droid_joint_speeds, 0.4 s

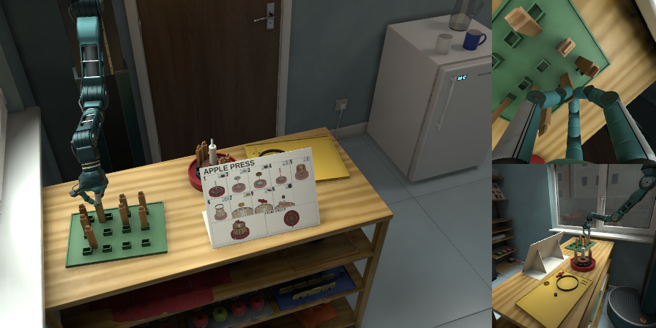R joints 15 32 66 8 -66 152, 582 -142 122, -11 -14 -98, -98 -15 13, 5, tips 0 -12 152, 8 5 151, -10 6 152. Torso joints 795. Base. Camera 1909 -59 1344, -71 26 -65, 35 94 -1

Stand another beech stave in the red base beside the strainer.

[-0.08, -0.15, 0.62, 0.15, -0.51, -0.23, 0.99, 0.000, 0.000, 0.000, -0.003, -0.001, 0.000, 0.000, 0.000, 0.000, 0.000, 0.000, 0.000, 0.000]
